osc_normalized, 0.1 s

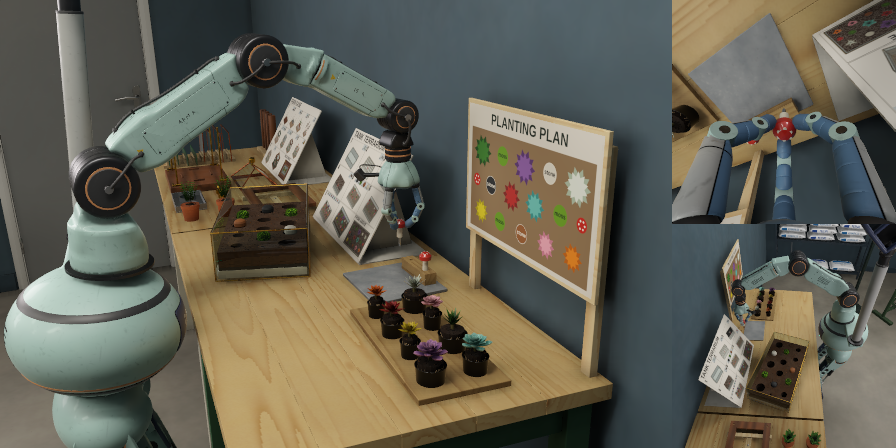R 624 88 131, 1 0 -100, 83 56 0, 23, tips 0 -19 146, 17 10 146, -17 10 146. Base. Camera 60 -1293 626, 27 91 -32, 95 -30 -4

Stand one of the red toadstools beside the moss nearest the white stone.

[-0.120, 0.054, 0.061, 0.000, -0.005, -0.030, 0.89, 0.000, 0.000, 0.000, 0.000, 0.000, 0.000, 0.000, 0.000, 0.000, 0.000, 0.000, 0.000]
